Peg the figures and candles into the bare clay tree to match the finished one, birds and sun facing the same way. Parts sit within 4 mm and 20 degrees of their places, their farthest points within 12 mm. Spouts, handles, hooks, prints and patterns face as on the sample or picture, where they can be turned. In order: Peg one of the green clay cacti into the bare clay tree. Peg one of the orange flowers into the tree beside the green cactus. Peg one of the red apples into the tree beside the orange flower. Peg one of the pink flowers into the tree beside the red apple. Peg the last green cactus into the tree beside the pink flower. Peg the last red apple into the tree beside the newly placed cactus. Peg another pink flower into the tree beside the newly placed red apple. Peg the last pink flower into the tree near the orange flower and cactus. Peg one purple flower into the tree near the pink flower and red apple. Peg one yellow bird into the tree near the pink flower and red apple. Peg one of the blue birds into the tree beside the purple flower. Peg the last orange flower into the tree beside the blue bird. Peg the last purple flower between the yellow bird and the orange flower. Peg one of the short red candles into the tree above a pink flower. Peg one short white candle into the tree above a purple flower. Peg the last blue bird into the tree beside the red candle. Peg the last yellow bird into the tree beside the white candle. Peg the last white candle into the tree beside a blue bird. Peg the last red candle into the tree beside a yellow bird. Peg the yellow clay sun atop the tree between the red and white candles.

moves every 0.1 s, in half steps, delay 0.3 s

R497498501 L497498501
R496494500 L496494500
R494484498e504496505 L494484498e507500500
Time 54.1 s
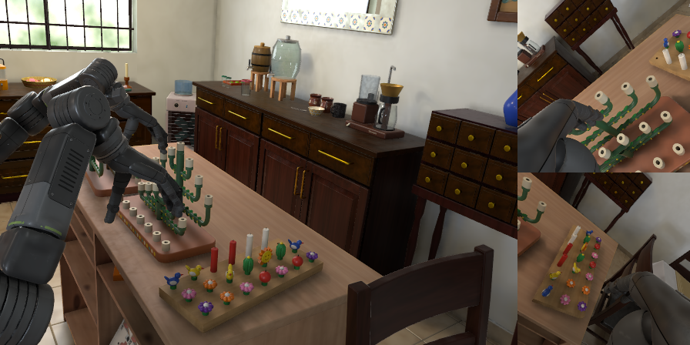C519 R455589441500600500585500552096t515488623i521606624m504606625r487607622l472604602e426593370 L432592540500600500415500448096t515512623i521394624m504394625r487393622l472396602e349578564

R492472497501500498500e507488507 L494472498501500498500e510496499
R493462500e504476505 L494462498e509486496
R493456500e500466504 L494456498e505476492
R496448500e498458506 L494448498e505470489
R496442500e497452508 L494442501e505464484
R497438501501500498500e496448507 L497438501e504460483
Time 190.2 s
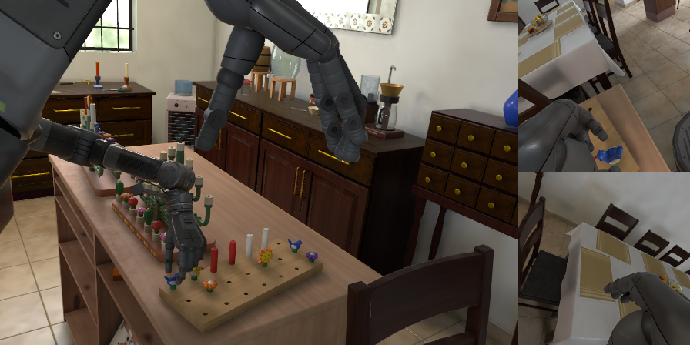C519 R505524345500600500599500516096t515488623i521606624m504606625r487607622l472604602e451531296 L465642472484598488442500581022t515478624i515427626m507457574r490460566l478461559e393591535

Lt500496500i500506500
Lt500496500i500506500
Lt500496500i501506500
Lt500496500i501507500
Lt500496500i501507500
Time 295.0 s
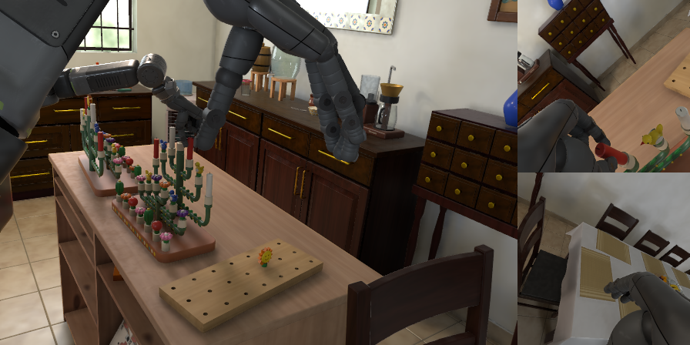C519 R505524345500600500599500516096t515488623i521606624m504606625r487607622l472604602e451531296 L462588556500600500411500454004t515466624i516440625m506454563r490457556l478458551e363556543

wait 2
L500498500t501488496i502513495
Lt501495499i501506499
L500496500t500501500i500499500
Lt500501500
Lt500501500i500498500
L499494498t500502500i499498500
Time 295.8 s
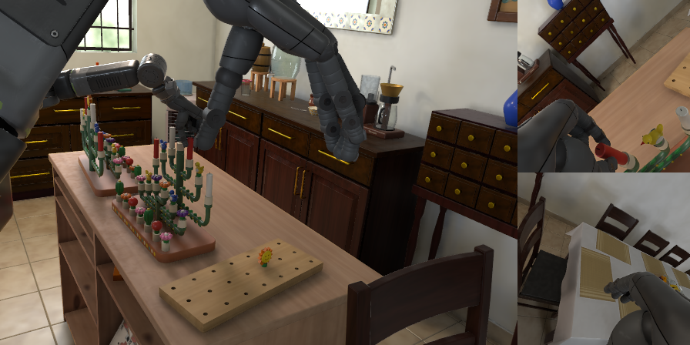C519 R505524345500600500599500516096t515488623i521606624m504606625r487607622l472604602e451531296 L462588556500600500411500454006t515468624i516440626m506454563r490457556l478458551e364557543

L499482498t500504500i499495500m500500501
L501466497t500505500m500499503r500501502l500500503
L505454496500498500500t500503500m500501505r500502506l500501504
L509448492500496500500t500501500m500502508r500502504l501502506
L523446483500492500500t500502500i500498500m500501505r500502506
L538448477499488498500m500499504r500501505l500500502
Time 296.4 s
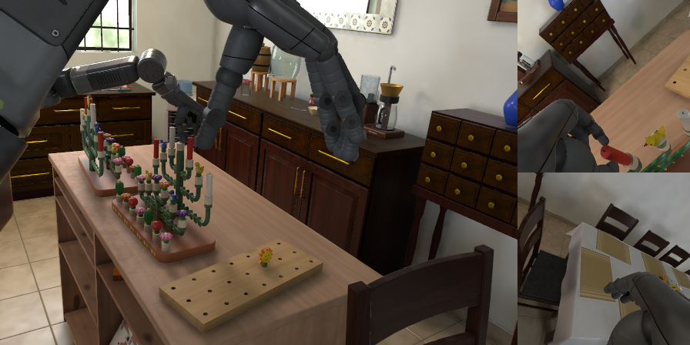C519 R505524345500600500599500516096t515488623i521606624m504606625r487607622l472604602e451531296 L462584556500600500411500454014t515473625i515434626m506454565r490457557l478458552e364557543

L558450464499480498500m500500502l500500502
L574456455497474499500m500500502
L581474445497470499500m500500502r500500501
L581496445497468497500m500500502
L577520445497464497500l501500501
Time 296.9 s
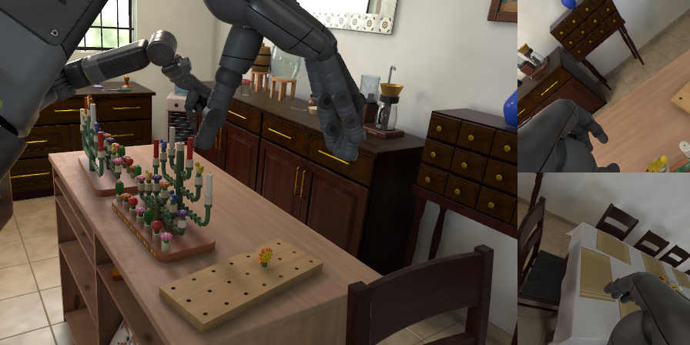C519 R505524345500600500599500516096t515488623i521606624m504606625r487607622l472604602e451531296 L471572551501600499417500445017t515475624i515431626m506456572r490460565l478460558e374552544

L572536445497460497500e583476481
L565548448498458496500l501501501e582484478
L559550450498458496500e580488474
L555554455498458496500e581494470
L551552456499460498500
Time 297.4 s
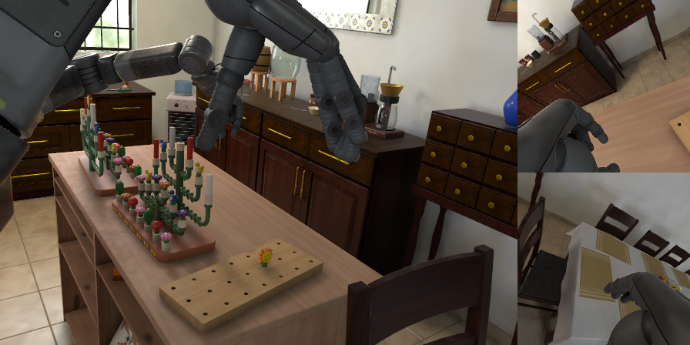C519 R505524345500600500599500516096t515488623i521606624m504606625r487607622l472604602e451531296 L490575537503600497437499423017t515475624i515431626m506456574r490460566l479460559e396544541

L547556458502460499500
L546556456502458499500
L539558459500458500500
L534562457501458502500
L527566458501460502500
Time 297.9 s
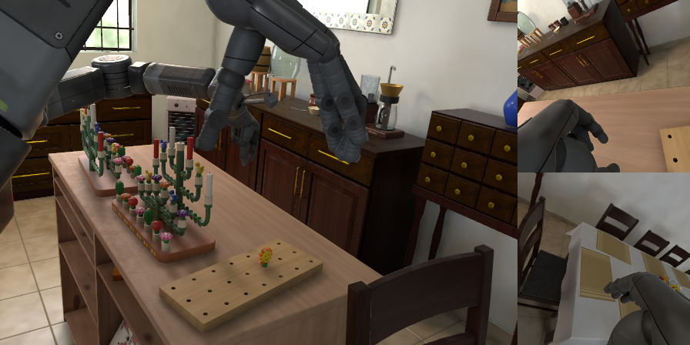C519 R505524345500600500599500516096t515488623i521606624m504606625r487607622l472604602e451532296 L504589527505600498467500406017t515475624i515431626m506456574r490460566l479461560e416543533

L524570455502458504500
L520574456500460504500
L521578454500460504500e567540428
L521586454499462503500e563544423
L521588452499464503500
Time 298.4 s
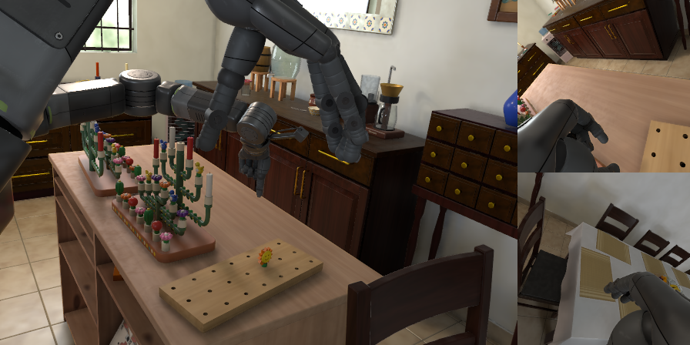C519 R505524345500600500599500516096t515488623i521606624m504606625r487607622l472604602e451531296 L512605516504600501503500400017t515475624i515431626m506456574r490460566l479461560e435549520

L515582459499470503500
L511570465499478503500
L508548477500486500500
L504534483499492498500
L501516493
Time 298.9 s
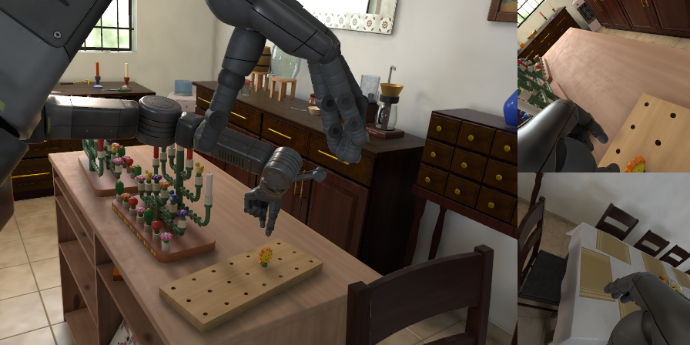C519 R506524345500600500599500516096t515488623i521606624m504606625r487607622l472604602e450531296 L517626505500600500532500405017t515475624i515431626m506456574r490460566l479461560e449561502

hold
hold
hold
hold
hold
L495498504
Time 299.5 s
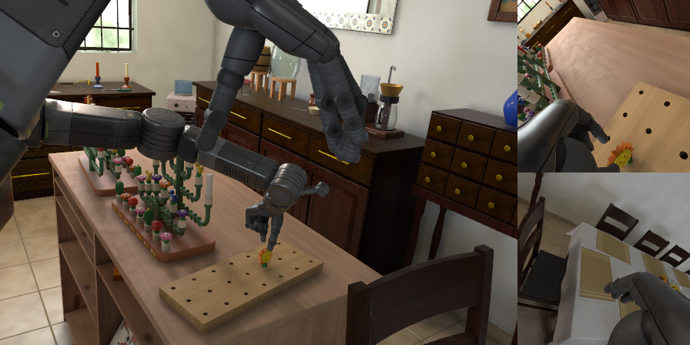C519 R505524345500600500599500516096t515488623i521606624m504606625r487607622l472604602e450531296 L518633502500600500537500407017t515475624i515431626m506456574r490460566l479461560e452566495

hold
L495498504
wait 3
L498512501
L501526502501500502500
L498538501
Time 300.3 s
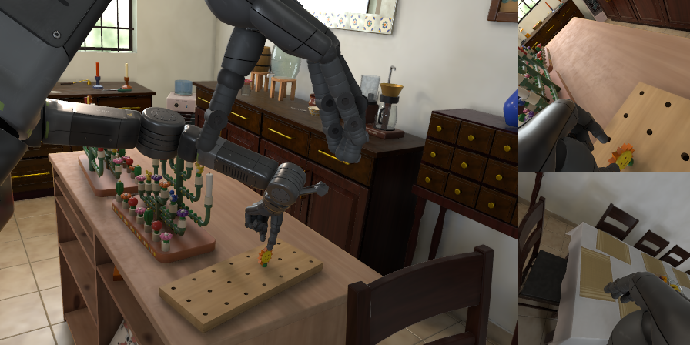C519 R505524345500600500599500516096t515488623i521606624m504606625r487607622l472604602e450531296 L518633503500600500536500407017t515475624i515431626m506456574r490460566l479461560e452566495

L498538501
L498532501
L498520501t500497500i500505500
L496510502t500494500i500507500
hold
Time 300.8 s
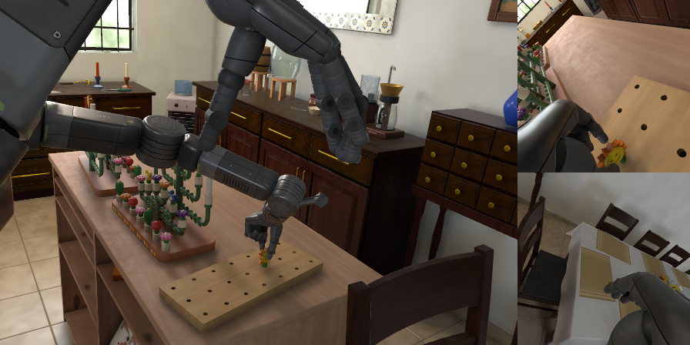C519 R505524345500600500599500516096t515488623i521606624m504606625r487607622l472604602e450531296 L518640503499600500536501407017t515475624i515431626m506456574r490460566l479461560e452570492

Lt500495500i501507500
Lt500496500i501507500
Lt500495500i501507500
Lt500495500i501507500
Lt501497499i501505498
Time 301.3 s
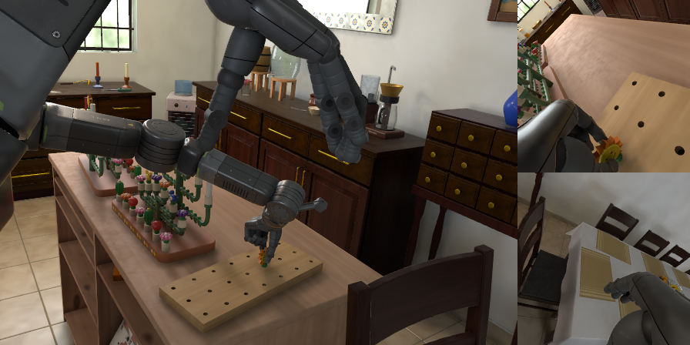C519 R505524345500600500599500516096t515488623i521606624m504606625r487607622l472604602e450531296 L518642503499600500536501407006t515469625i515440626m506456574r490460566l479461560e452572491

Lt501493497i501509496m500501498r500500498l500499498
L498486501t501488496i502512495m500500497r500500497l501500497
L498470501
L496454506499502498500t502487496m500500497r500500497l501500497
L490450513500504500500m500500497r500500497
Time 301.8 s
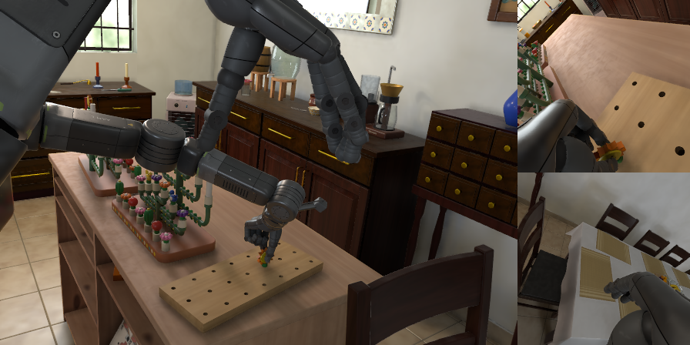C519 R505524345500600500599500516096t515488623i521606624m504606625r487607622l472604602e450531296 L518642503499600500536501407003t515468624i516444626m506456573r490460565l479461559e452572491

L482440525500508500500i502512496m500500497l500500498e483458551
L476432534498514501500t502489497m500500497r500500497l500500498e472452567
L467418549500522500500e456446584
L462408558500528500500m500500497r500499497l500499498e444444587
L457402562499534498500e437440586
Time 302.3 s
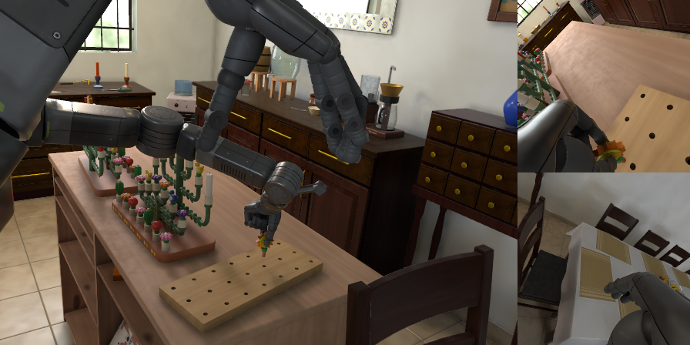C519 R505524345500600500599500516096t515488623i521606624m504606625r487607622l472604602e450531296 L516631505500600501533501406002t514466624i516444626m506456568r490460561l479461555e451566498

L455404563499538498500e425442583
L454406559499540498500m500499497r500499499l500499498
L453412557500542500500
L451414554500542500500
L449420553500540500500t503488497r500499499l500499499
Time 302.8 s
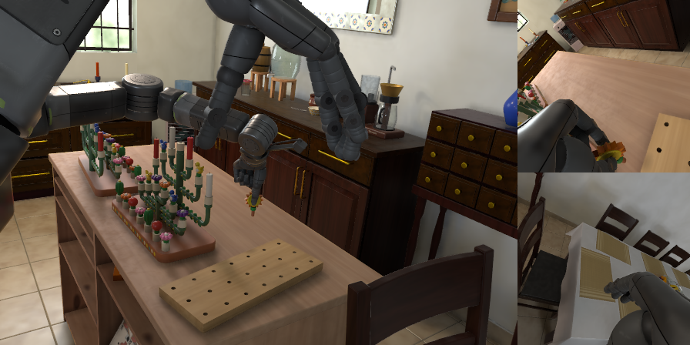C519 R505524345500600500599500516096t515488623i521606624m504606625r487607622l472604602e450531296 L507608520501600500506500400002t514467624i517444626m506456565r490460558l479460553e436552519

L446428547500538500500
L447434543500536500500
L449440537500534500500t503488496r499499499
L450444537500532500500
L445440543500534500500
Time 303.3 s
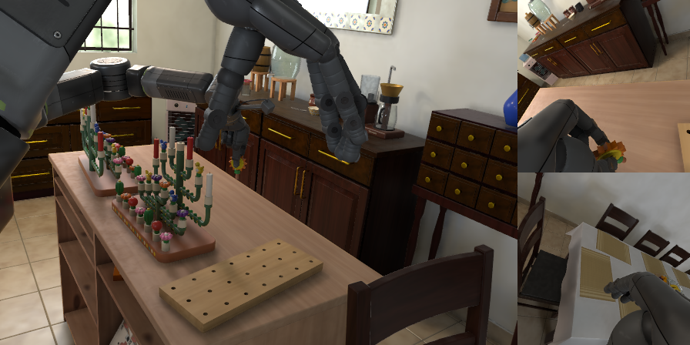C519 R505524345500600500599500516096t515488623i521606624m504606625r487607622l472604602e450531296 L495589532501600500472500404002t515467624i517444626m506455563r490458556l478458550e415545534

L435432552500538500500
L423430559501540502500
L418436563501540502500
L419452565501536502500
L420470567501532502500
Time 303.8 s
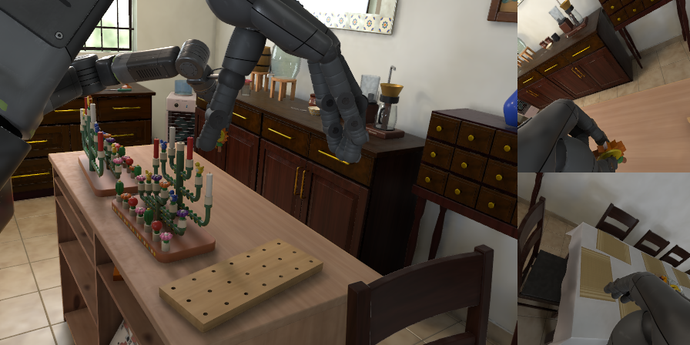C519 R505524345499600500599501516096t515488623i521606624m504606625r487607622l472604602e451531296 L481574543501600499445500417002t515466624i517444626m506455563r490457556l478458550e394545541

L424498566501528502500
L428522561500524500500
L440540552500518500500
L455546541501514502500
L470542526501510502500
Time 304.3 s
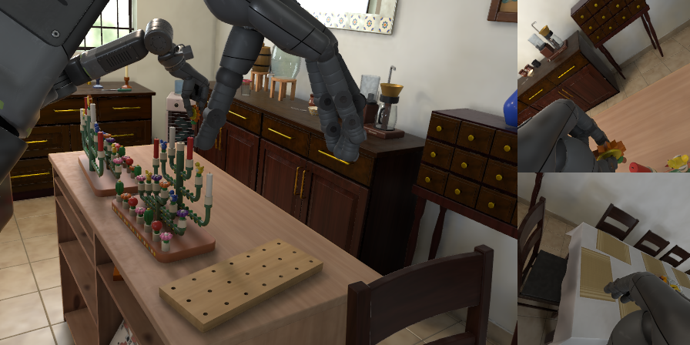C519 R505524345500600500599500516096t515488623i521606624m504606625r487607622l472604602e451531296 L462567560500600500424500435002t515466624i517444626m506455563r490457556l478458550e374551544

L484532513502508499500
L494518502
L499506498
hold
hold
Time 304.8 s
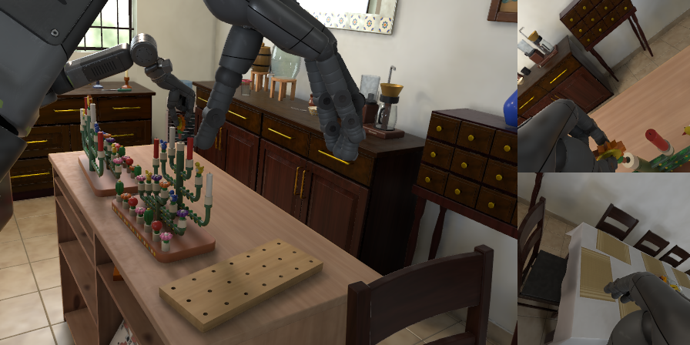C519 R505524345500600500599500516096t515488623i521606624m504606625r487607622l472604602e451531296 L453577568500600500418500443002t515466624i517444626m506455563r490457556l478458550e361557542

hold
hold
L502498495
hold
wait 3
L502500499
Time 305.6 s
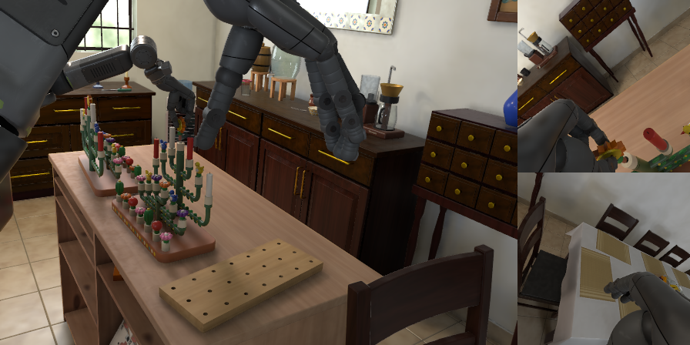C519 R505524345500600500599500516096t515488623i521606624m504606625r487607622l472604602e451531296 L453578567500600500418501443002t515466624i517444626m506455563r490457556l478458550e361558542

L504502500502500499500
L503506501
L502508499e499508498
L499510498
L499510498
L499508498
L501510497
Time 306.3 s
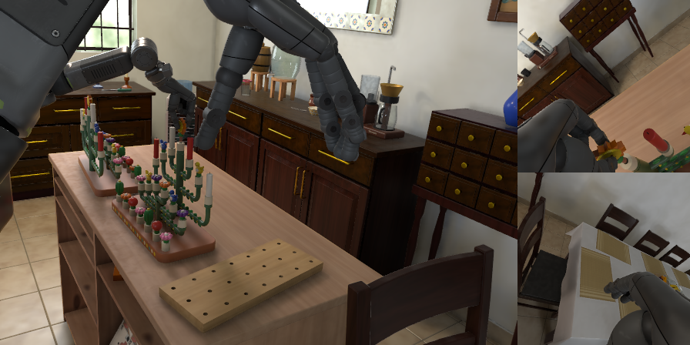C519 R505524345500600500599500516096t515488623i521606624m504606625r487607622l472604602e451531296 L454579568501600501418501443002t515466624i517444626m506455563r490457556l478458550e361558542

L501510497
L501510497
L499510498
L499508498
hold
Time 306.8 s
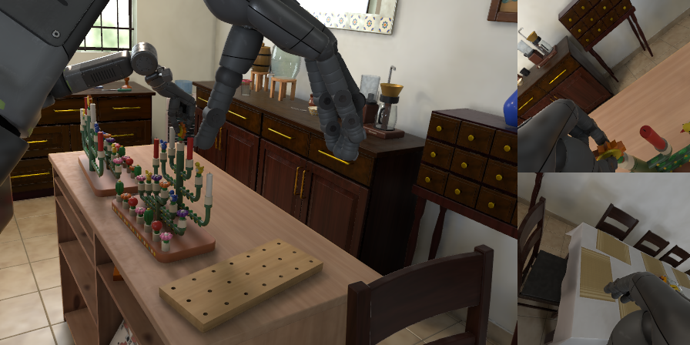C519 R505524345500600500599500516096t515488623i521606624m504606625r487607622l472604602e451532296 L454582568501600501418501443002t515466624i517444626m506455563r490457556l478458550e360559542

L501500497
hold
hold
hold
Lt502492498i501509497
L499498498t501497499i500503499
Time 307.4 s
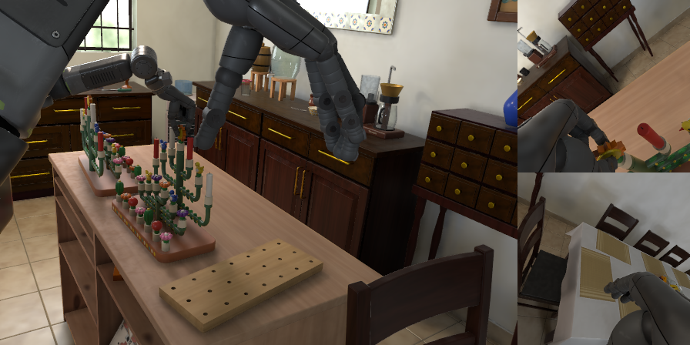C519 R505524345500600500599500516096t515488623i521606624m504606625r487607622l472604602e451532296 L454584568501600501418501443002t515466624i517444626m506455563r490457556l478458550e359559542

Lt500501500i500499500
Lt500501500
Lt500501500i500498500
L502494499t500502500i500498500
L502482499t500506500i499493500m500500502r500501502l500501501
L501468497i499493500r501503503l501503503
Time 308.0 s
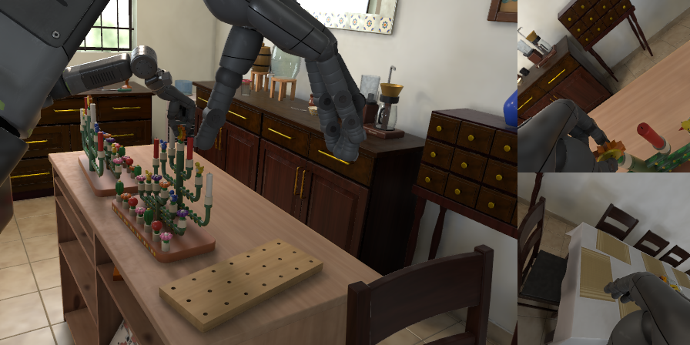C519 R505524345500600500599500516096t515488623i521606624m504606625r487607622l472604602e451532296 L454584568501600501418501443005t515468624i516442626m506455563r490457556l478458550e359559542

L500454496t500502500m500501507r500502506l500501504
L498444494t500499500i499498499m500503506r500501504l501502504
L492440486m500501507r500500503l501501505
L484438474498500501500m500500505r500499504l501501504
L471438454r500500504l500500503
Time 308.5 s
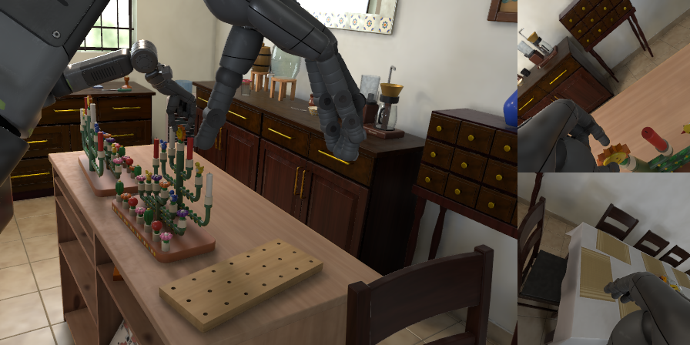C519 R505524345500600500599500516096t515488623i521606624m504606625r487607622l472604602e451532296 L454579568501600501418501443014t515474624i516435626m507455565r490460559l478460553e361558542

L459438439l500500502
L449446426m500500501r500500502
L443452418
Re499500498 L442462416499500503500e489514496
L444470420
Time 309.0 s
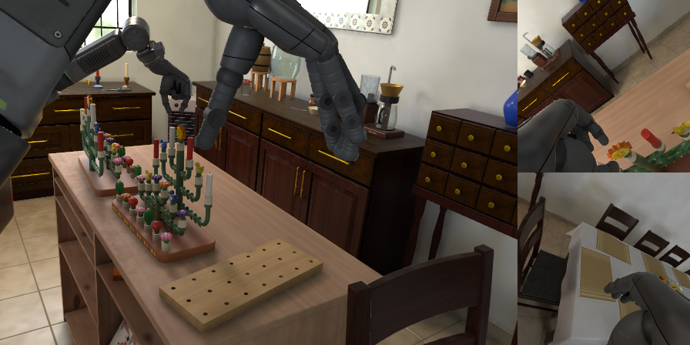C519 R505524345500600500599500516096t515488623i521606624m504606625r487607622l472604602e451532296 L449565560501600500418501443012t515472624i515435625m507457573r490460565l478461559e361558542

L453476431
L458484444
L469488459
L479490472
L491494484
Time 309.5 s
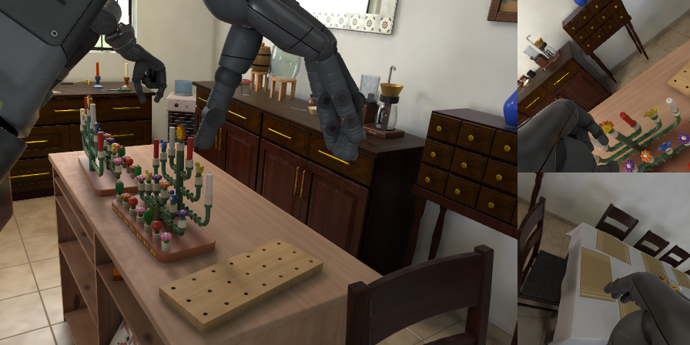C519 R505524345500600500599500516096t515488623i521606624m504606625r487607622l472604602e451531296 L435556542500600501418501443012t515472624i515435625m507457574r490460566l478461559e359560542

hold
hold
hold
hold
hold
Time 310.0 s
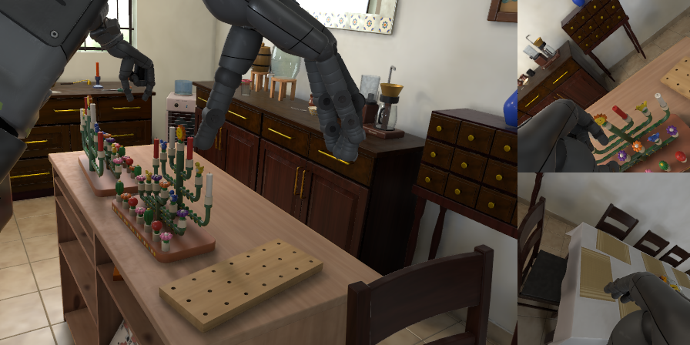C519 R505524345500600500599500516096t515488623i521606624m504606625r487607622l472604602e451531296 L430554535500600500418500443012t515472624i515435625m507457574r490460566l478461559e358560541

hold
L502498499
hold
hold
hold
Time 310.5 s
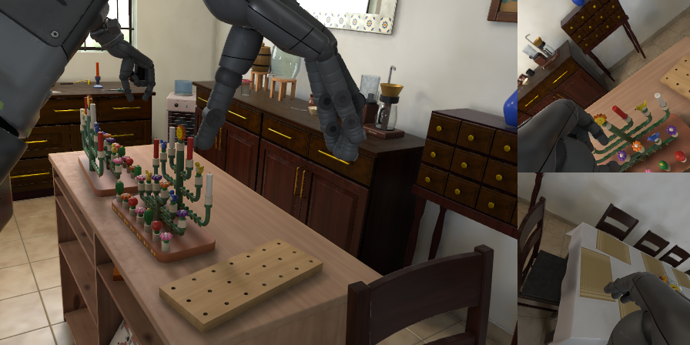C519 R505524345500600500599500516096t515488623i521606624m504606625r487607622l472604602e451531296 L430554535500600500418500443012t515472624i515435625m507457574r490460566l478461559e358560541

hold
hold
hold
hold
hold
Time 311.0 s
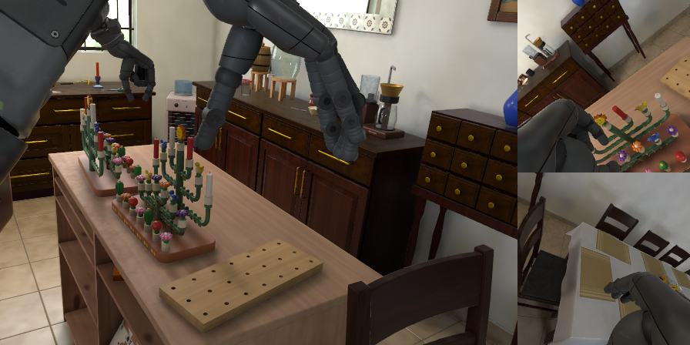C519 R505524345500600500599500516096t515488623i521606624m504606625r487607622l472604602e451531296 L431554536500600500418500443012t515472624i515435625m507457574r490460566l478461559e358560541

done
